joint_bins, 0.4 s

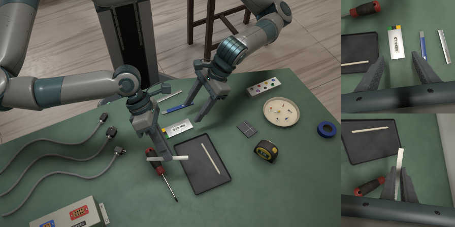R joints 71 30 -86 111 -139 73 11, 671 -41 127, 54 22 -81, 82 -33 46, 11. L joints 39 38 -48 118 -112 84 -23, 515 98 75, 5 -47 -88, -99 -11 0, 66. Torso joints 751. Camera 1068 -125 963, -53 14 -83, 31 95 -5

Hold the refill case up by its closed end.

136 144 120 135 136 105 79 0 128 128 128 128 128 128 128 131 128
